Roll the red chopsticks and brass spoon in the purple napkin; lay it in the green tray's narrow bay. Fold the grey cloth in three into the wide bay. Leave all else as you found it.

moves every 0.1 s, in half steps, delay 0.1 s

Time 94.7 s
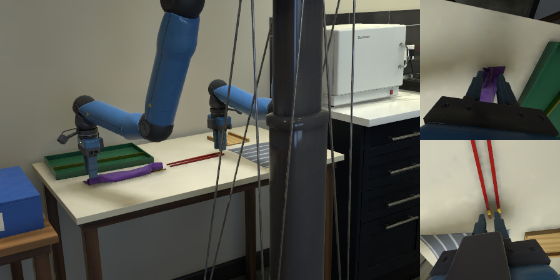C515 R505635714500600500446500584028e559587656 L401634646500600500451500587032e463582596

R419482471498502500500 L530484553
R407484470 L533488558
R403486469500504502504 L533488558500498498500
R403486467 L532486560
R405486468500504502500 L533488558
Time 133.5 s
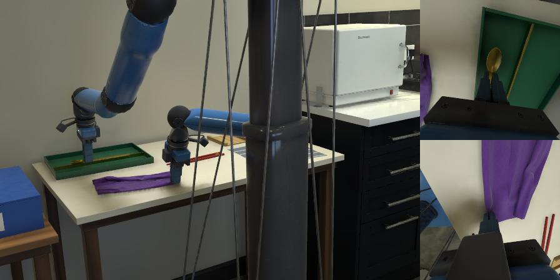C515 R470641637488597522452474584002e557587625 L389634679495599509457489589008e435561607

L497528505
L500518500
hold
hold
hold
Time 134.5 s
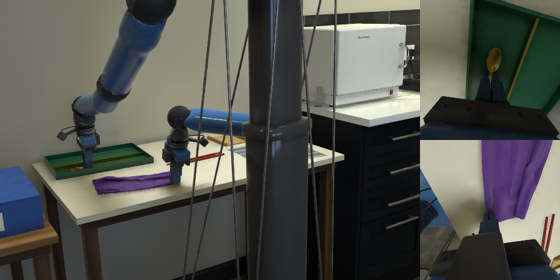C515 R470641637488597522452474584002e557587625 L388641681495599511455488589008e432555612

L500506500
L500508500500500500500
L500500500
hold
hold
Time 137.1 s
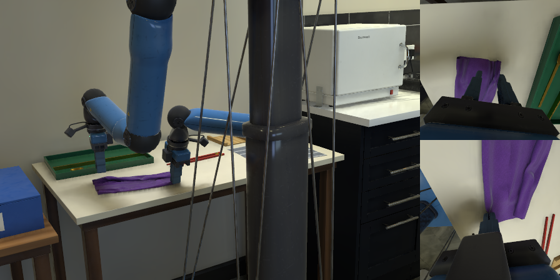C515 R470641637488597522452474584002e557587625 L411629637499600502471498596036e455584574

L534504439496506499500
L522504462498504500500
L510502484
hold
L500500500
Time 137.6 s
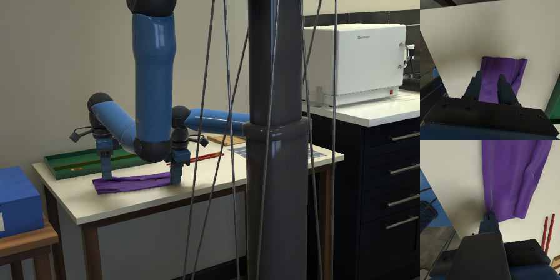C515 R470640637488597522452474584002e557587625 L417630625499600501476499597036e464587562

hold
L500502498498500500494
L501512494498498500500
L502524490500496500500
L503538486500494500500
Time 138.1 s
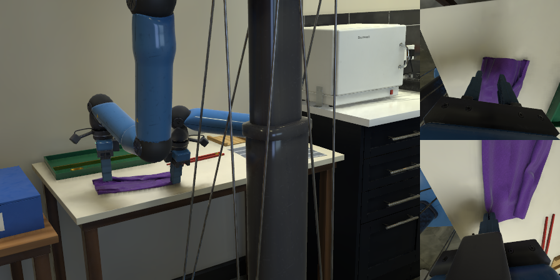C515 R470641637488597522452474584002e557587625 L417633624500600500474500597036e464587561

L504544484500494500500
L503538486500496500500
L504528493500496500500
L501520496
L500512500
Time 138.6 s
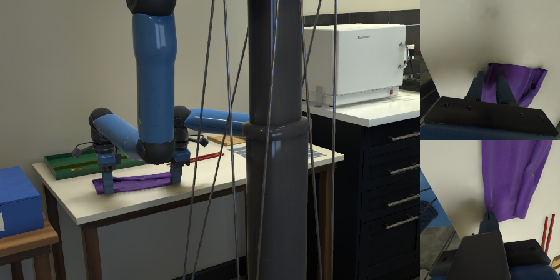C515 R470640637488597522452474584002e557587625 L418643621500600499470501595030e466587558

L500506500
L500506500500500500493
L500506498
L500506498498500500486
L501506496
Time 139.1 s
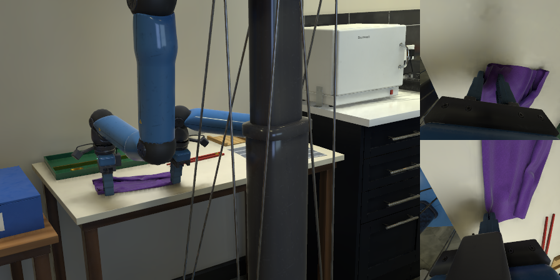C515 R470640637487597522452474584002e557587625 L418643621500600500470500595023e467587558

L501506494499500498492
L502506492
L502506492498500500495
L502506492
hold
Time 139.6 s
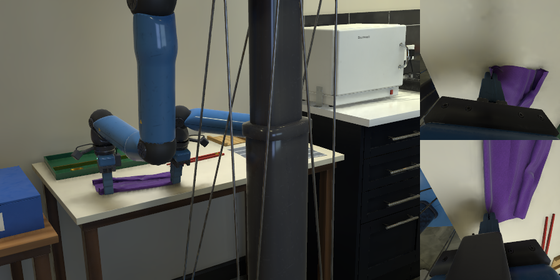C515 R470640637487597522452474584002e557587625 L418643621500600500470500595002e467587557

L501506494
hold
hold
L503506497
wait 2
R500494502498504500500 L501498496502500500500
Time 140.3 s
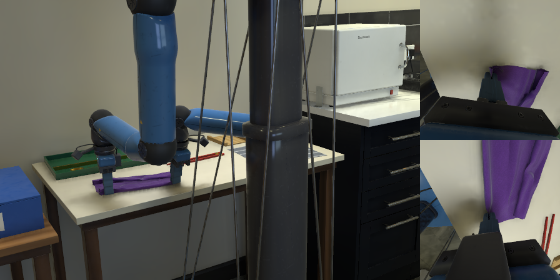C515 R470640637487597522452474584002e557587625 L419643620500600500470500595002e467587557

R499488504496506499500 L501490496506498501500
R497480503495512497500 L500476500512496503500
R497470505495516497500 L500462502517496506500
R493458511498514500500 L497448503523494508500
R492448515506510501500 L495440505527492509500
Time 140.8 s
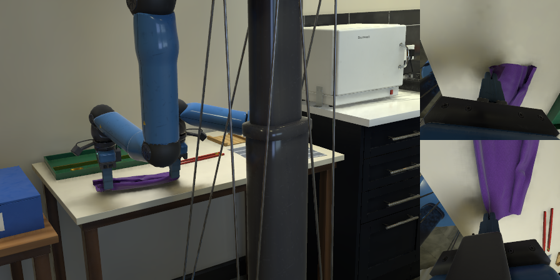C515 R469635639491598520460479589002e554587625 L419636620496599511468489594002e470588553

R489436520515506506500 L492432506528492511500
R484428523520500509500 L492426508528492511500
R483424525524494510500 L489422510528492511500
R483422525528492511500 L489422512528492511500
R483422527528492511500 L486422515526492513500
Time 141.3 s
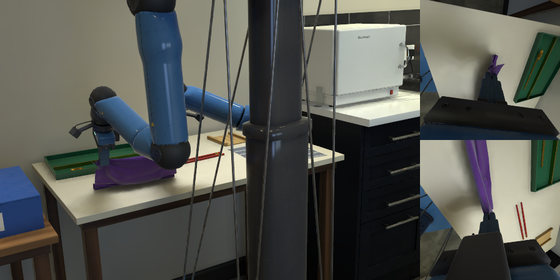C515 R465616644484592535463461584002e551588625 L416616622484592536463461584002e477587546

R482422529526494511500 L487422517524494512500
R482422530522496510500 L486422521522494510500
R482422530520496509500 L486422523520496509500
R482430529520496509500 L486428521518496509500
R485440525516496508500 L489440518516496508500
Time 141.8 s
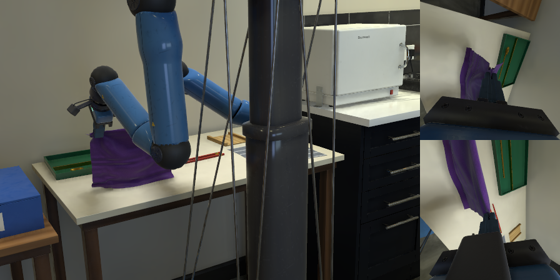C515 R461594652473580553464440572002e546587624 L412594627473580553464441572002e477587546

R489454518513498505500 L492456515513498505500
R493470511509498504500 L496470509507498504500
R497486505 L497486503
L500496500502500500500
L500500500
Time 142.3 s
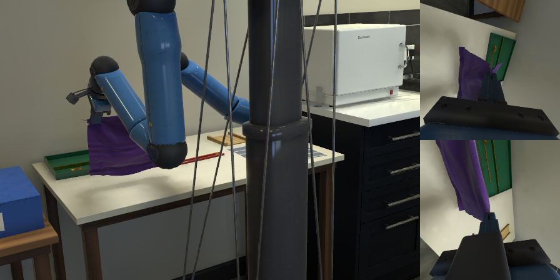C515 R458585656468574559465433565002e543587624 L411586630469575559465434566002e475587549

hold
hold
hold
hold
hold
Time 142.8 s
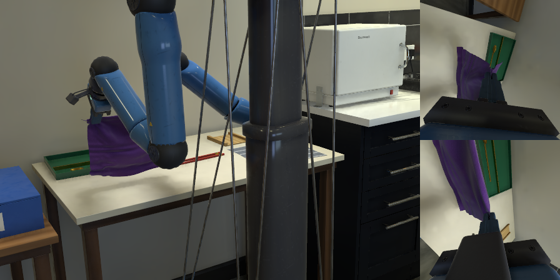C515 R458585656468574559465433566002e543587624 L411586630469575559465433566002e475587548

hold
hold
hold
hold
hold
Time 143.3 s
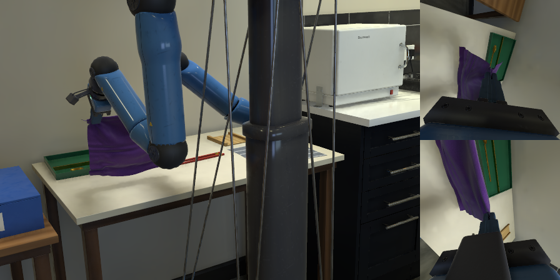C515 R458585656468574559465433566002e543587624 L411586630469575559465433566002e475587548

hold
hold
hold
hold
hold
hold
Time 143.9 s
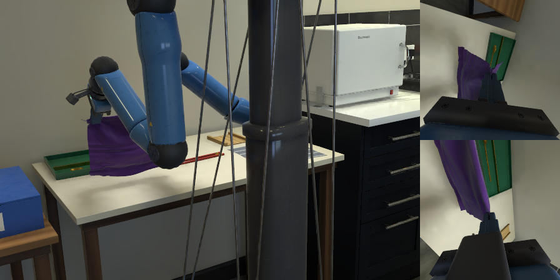C515 R458585656468574559465433566002e543587624 L411586630469575559465433566002e475587548

hold
hold
hold
B494501500
B482503500
B467506500
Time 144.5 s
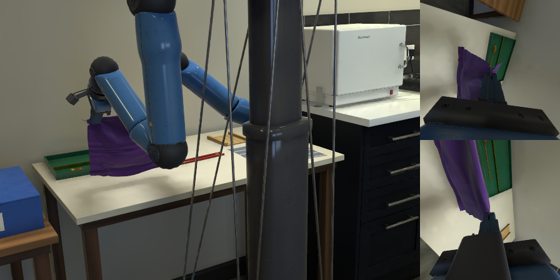C515 R458586656468574559465433566002e543587624 L411586630469575559465434566002e475587548

B455508500
B448509501
B449509501
B456507500
B468505500
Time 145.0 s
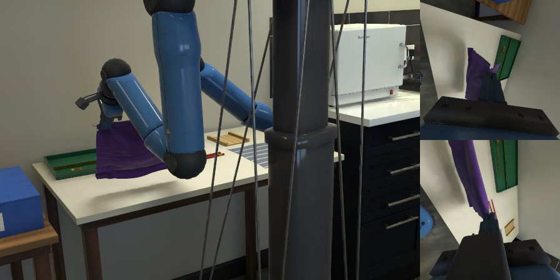C515 R472585633468574559465433565002e556587603 L424585607469574559465433566002e488587527

B484503500
hold
hold
hold
hold
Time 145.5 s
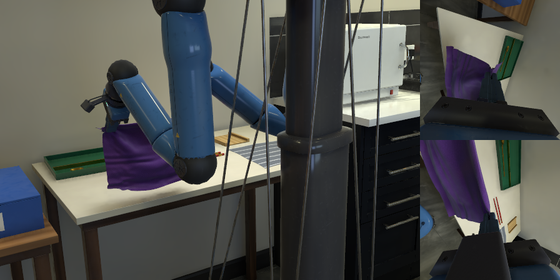C515 R475586628468574559465433566002e560587596 L428586602469575559465434566002e492587520

hold
B500500500
R500502500 L500502502
R497512505 L496512507
R496522509 L493520511
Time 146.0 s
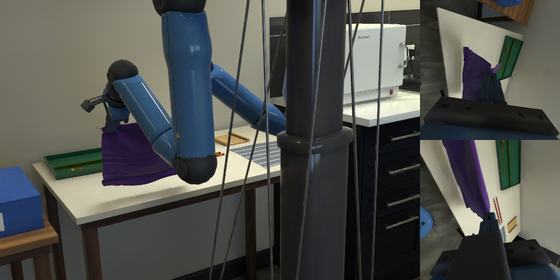C515 R476585627468574559465433565002e560587595 L429586601469574559465433566002e492587519

R496532509500502500500 L493530513502502500500
R495540513 L494540517
R491544520502502500500 L490544524501500502500
R486546530503502503500 L483544533503500503500
R480544538503500503500 L479544542
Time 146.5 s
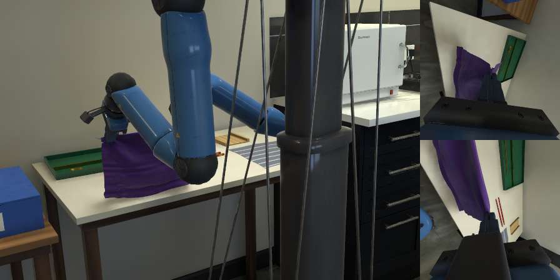C515 R474595631469574560466433566002e563587596 L426595606469574560466433566002e493587519

R477540544504500501500 L477542544504500501500
R477540544503500503500 L477540544505500503500
R479540542505500503500 L479540542505500503500
R479540542505500503500 L479540542505500503500
R479540542505500503500 L479540540505500503500
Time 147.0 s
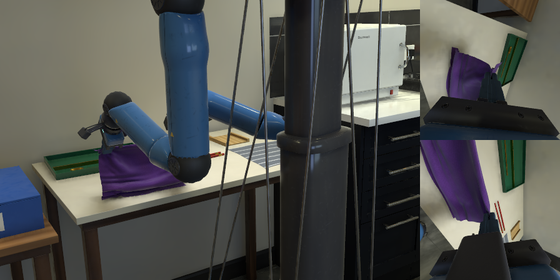C515 R468607642468571563468430564002e563587597 L420607618468571562467430563002e489587523

R479542540505498503500 L479542540505500503500
R479544540505498503500 L479544542505500503500
R479544540505500503500 L479544540506500501500
R479544540505500503500 L480544538506500501500
R480544538506500501500 L480544538505500503500
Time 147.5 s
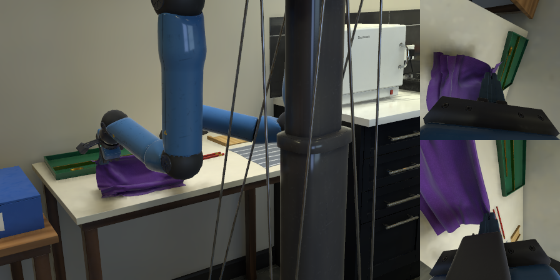C515 R462620654466568566469426560002e560587598 L414619629466567566469426560002e484587529

R483544535506500501500 L483544535505500503500
R484542531505500503500 L484540531505500503500
R488540524505500503500 L488540524
R492536516 L492536516504500501500
R496532509 L496534509
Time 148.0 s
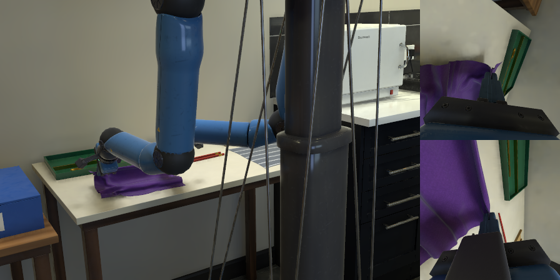C515 R458632663465563569471423556002e555586600 L409632638465564569471423557002e479587535

R497528505 L497528505500500500500
R497520505 L499520506
R499512506498500500500 L499512506498500500500
R499508506 L497506505498500500500
hold
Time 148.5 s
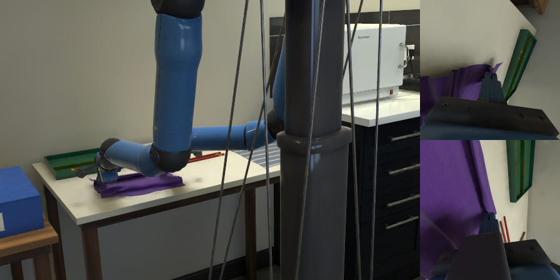C515 R456639665465563569471423557002e552586601 L408639640465563569471423556002e477586538

R500500500 L500500500
hold
hold
hold
R500498500498500500510 L500500500500500500510
R500498500498500500514 L500498500498500500514
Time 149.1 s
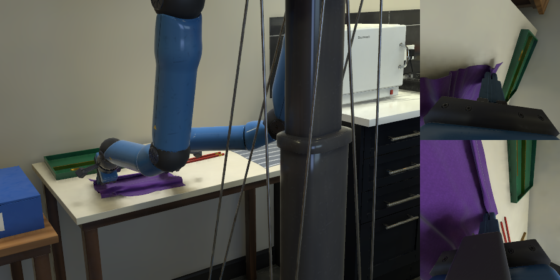C515 R456639665465564568471423557002e552586601 L408639641465564569471423557002e477586539

R500498502498500500500 L500498502496500499500
R500500502497500497520 L500500502497500497519
R500496500491500496500 L500498498493500496500
R501492494485500492506 L501492494485500492504
R505482489478500488500 L505482489476500488500
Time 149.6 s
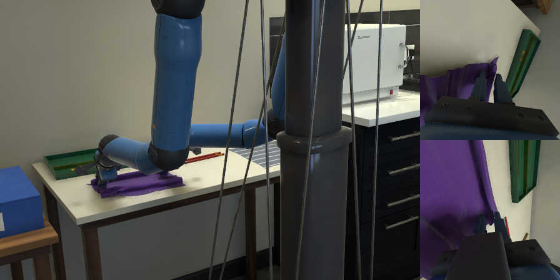C515 R456638666467569565469427561025e551586602 L408638641467568565469427561025e476585540

R508476484469500484505 L508476484469500484505
R510472478460500479500 L512472478460500479500
R510470476453500476500 L512470476454500478500
R510470478453500476500 L510472478453500476500
R509474482456500478500 L509476482456500477500
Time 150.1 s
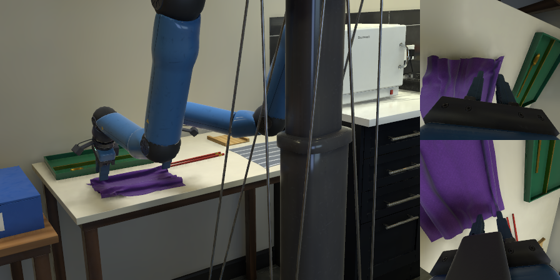C515 R459631660481591536458459581030e544584606 L411632635481591537459458581030e470583548

R508482485467500483500 L507480487467500483500
R506486491478500488500 L506486491476500490500
L503492495
R502496499496500499500 L501496496497500497500
hold
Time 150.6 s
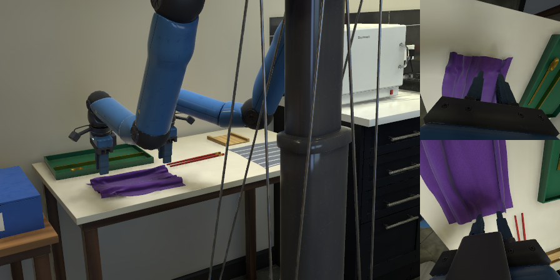C515 R460628657492598515455483588030e536580612 L412628633492598515455482588030e463577559

hold
R498500500
B503500500
B509499500
B515497499
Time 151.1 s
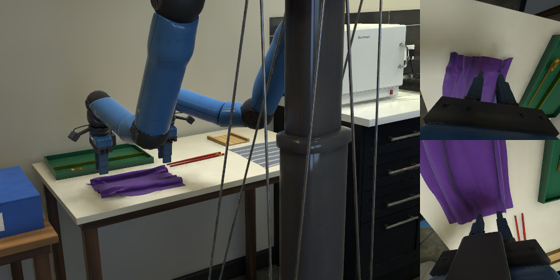C515 R460627658492599515455483588030e535580614 L411628633492598516455483588030e462577560

B520496499
B525496499
B529496499
B531495499
L500500500 B531495499
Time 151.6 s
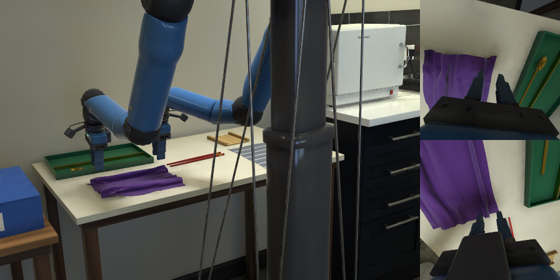C515 R453628670492599515455483588030e529580623 L405628645492599515455483588030e456577570

B531496499
B530496499
B527495499
B523496499
B519497499
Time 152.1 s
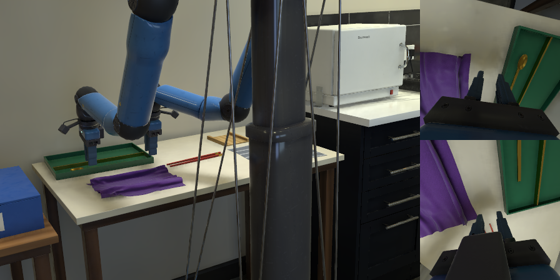C515 R445628684492599515455483588030e521580637 L396628660493599515456483588030e447577584

B513498499
B507499499
hold
hold
hold
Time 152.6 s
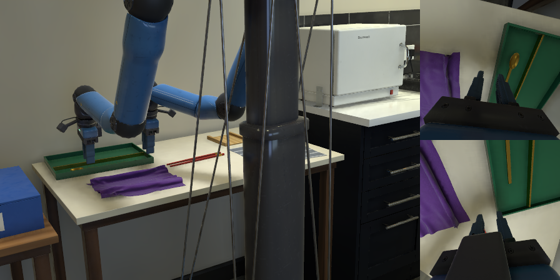C515 R442628688492599515456483588030e517580643 L394628664493599515456483588030e444577590

hold
hold
R502504492498500500500 L506504493498500500500
R505506481497498497507 L513506483496498499507
R510510468495498497500 L520510470495498497500
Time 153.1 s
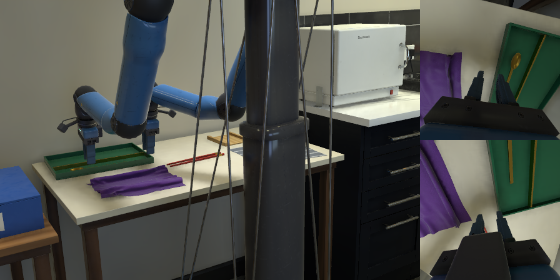C515 R443629686493599514455485588030e518580642 L395629662493599514455484588030e445578589

R513516456491498496500 L529516458491498496500
R515520448489498495500 L536522449489496495500
R514522444489496493500 L538522448487496493500
R516522446489496493500 L535522451487498493500
R514520452489498495500 L532518456491498496500
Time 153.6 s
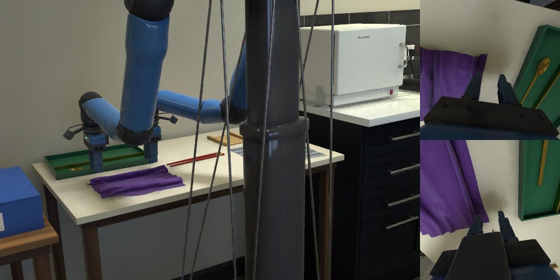C515 R447634672498600504452495588037e521582638 L404634649498600504452496588037e450582581

R509514463493498496500 L525514467493498496500
R506508477495498497500 L516508479495498497500
R503504488 L507504489
hold
hold
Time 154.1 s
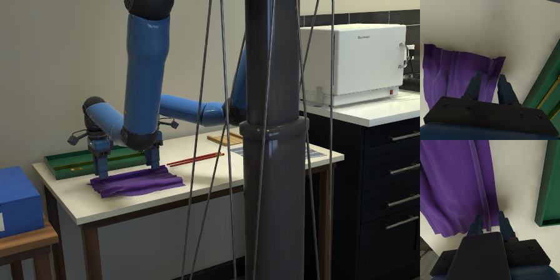C515 R448637667500600500451500587037e522583637 L408637644500600500451500587037e453583578

hold
R505510497 L503508495
R508520494 L506518491
R508522494 L504524493
R505520497 L501522494
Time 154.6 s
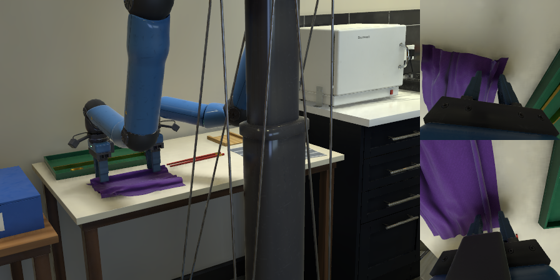C515 R450640666500600500451500587037e524583636 L409640643500600500451500587037e454584577

R502518499 L501518496
R500514500 L500514500
R500508500
R500504500500500500510 L500504500500502500512
R500504502 L499504504
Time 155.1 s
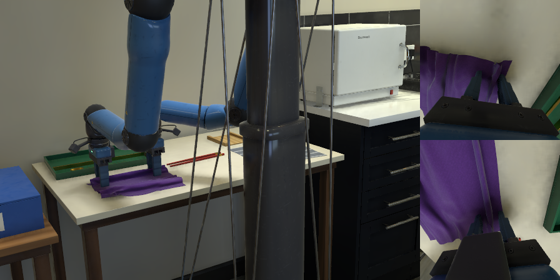C515 R450643666500600500451500587037e524583636 L409643642500600500451500587037e454584576

R497504505500500500520 L499504506500500500523
R496504509 L496504509
R495504511500500500525 L493504511498500500526
R495504511 L493504511
R496504509500500500510 L495504511500500500511
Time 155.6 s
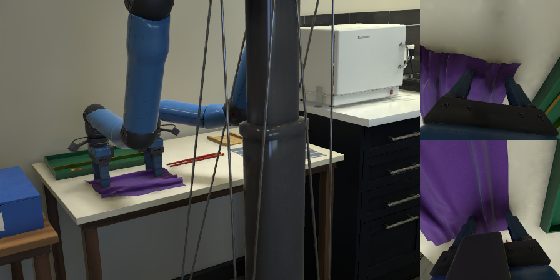C515 R449643667500600500451500587068e523583637 L408643645500600500452500588071e453583578

R493504511 L495504511
R493504511500500500508 L493504511500500500510
R493504511 L493504513
R495504511 L493504511
L494504509
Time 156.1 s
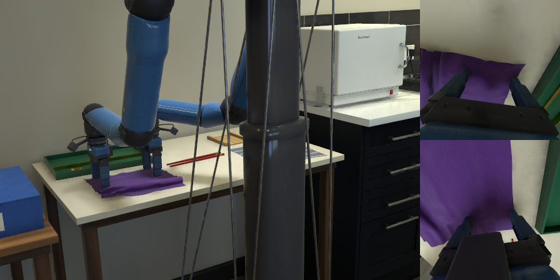C515 R447643670500600500451500587086e521582638 L406643648500600500452500588092e451582581

R499504506
hold
R500502502 L500502502
R500492502 L500490502
R500478500500500500490 L500476500500500500490
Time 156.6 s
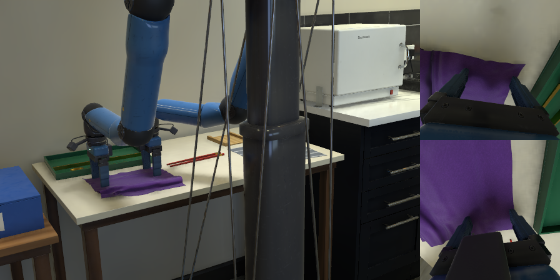C515 R447642671500600500451500587086e520582639 L406642648500600500452500588092e450582582

R507468489500500500491 L505468489
R516468471500502500480 L514468477500500500477
R529478450 L525478459500502500500
R538488433500502500478 L531488444500502500466
R542494426 L535496437500502500500
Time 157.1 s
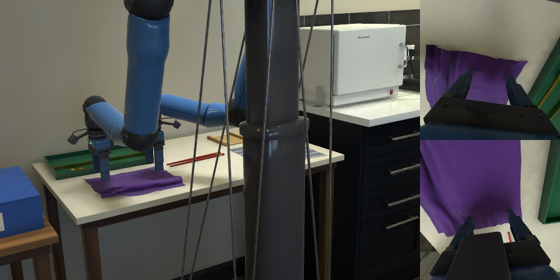C515 R451636663500600500452500588077e525583636 L409636642500600500453500588068e453584577

R542496426500502500463 L535496437500502500480
R542496426 L534496439
R541496428498502500500 L534496440498502500500
R536496439 L529496450
R526498455499502498500 L522496462500502500500
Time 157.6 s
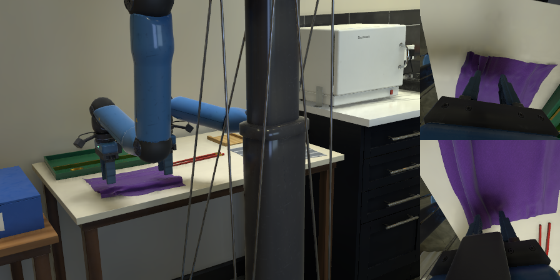C515 R463634643499600500454499589040e540587628 L419634625500600500454500589041e464587562

R515500475 L512500478
hold
hold
hold
R497514503500502500508 L502512499498502500508
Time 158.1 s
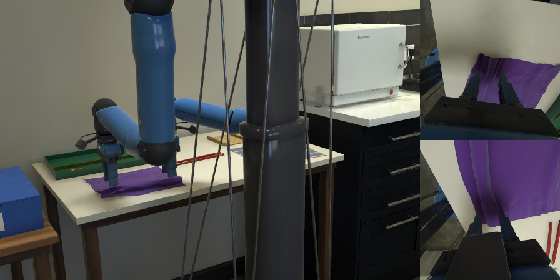C515 R465634638500600500455500589040e544587627 L421634621500600500455500589041e467587557

R497526503500504502500 L507526496499504498500
R497530503500504502500 L507532496500504498500
R497532503 L505532497500504500500
R497526503500502500500 L504526499
R500518502 L502518500
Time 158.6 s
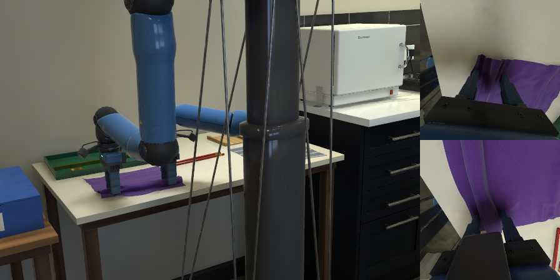C515 R465642639500600500457500590048e543587627 L423642620500600499458501591049e468588555

L500510500
R502504499500500500508 L500504498500500500509
L501504496
R503504497500500500515 L501504494500500500518
R504504493 L504504491
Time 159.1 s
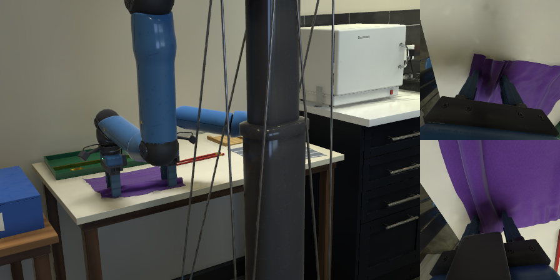C515 R465643639500600500458500591057e544587627 L423643620500600500458500591049e468587555

R504504491500500500507 L505504489498500500524
R504504491 L505504489
R504504493500498500508 L505504489500500500510
R504504493 L505504487
R504504491500500500506 L505504489499500498508
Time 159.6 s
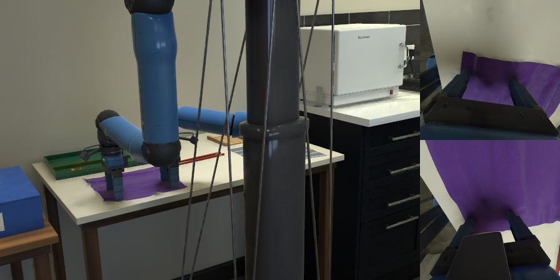C515 R465643637499600500457500590077e545587626 L424643618500600500458500591087e470587553

R506504491 L505504489
R504504491 L505504489500500500500
L504504491
R503504497 L501504494
hold
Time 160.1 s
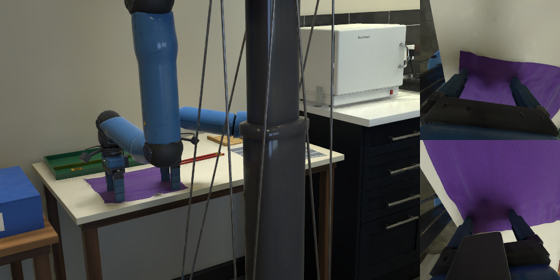C515 R466643636499600500457500590082e546587626 L425643615500600500458500591094e471587551

R502502499 L500502498
R502492499 L500490498
R502476500500500498490 L500474500500500500490
R503460513500498500490 L492460508500498500490
R505452530500498500471 L483452518500498500461
R510450550500498500500 L474450530498498500500
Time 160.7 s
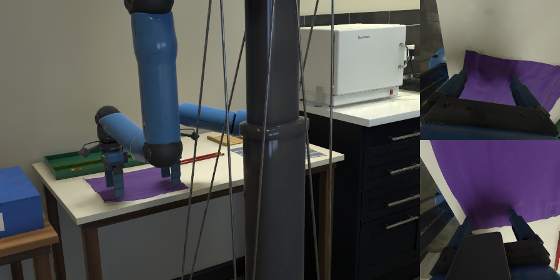C515 R467638636500600500457500590083e546587626 L424638616500600500457500590091e471587552

R511452563500496500473 L465452541500496500466
R509460560 L466460537500496500500
R509470548500498498500 L472470528
R506484526 L484484514500498500500
L495494503
